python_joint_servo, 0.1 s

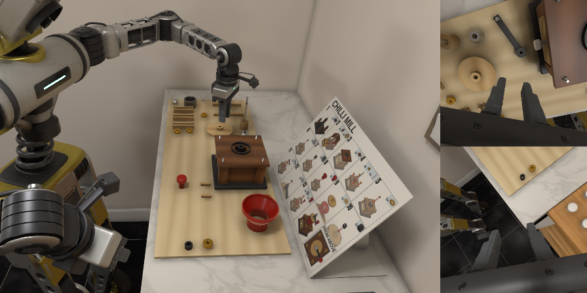R joints 110 78 -104 108 -59 77 -57, 397 -282 220, 5 50 -86, 100 -9 0, 42. L joints 91 68 -94 101 -90 87 24, 433 353 136, 1 0 -100, -14 -99 0, 26. Torso joints 481. Camera 647 -587 706, -19 79 -58, 96 27 6
right.servo_j([1.926, 1.361, -1.820, 1.879, -1.033, 1.345, -1.000])
right.gripper.move(0.042)
left.servo_j([1.595, 1.192, -1.632, 1.759, -1.572, 1.525, 0.422])
left.gripper.move(0.026)
torso.move(0.481)

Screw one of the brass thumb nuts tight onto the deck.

right.servo_j([1.926, 1.362, -1.820, 1.879, -1.034, 1.345, -0.999])
left.servo_j([1.567, 1.321, -1.630, 1.804, -1.590, 1.504, 0.662])
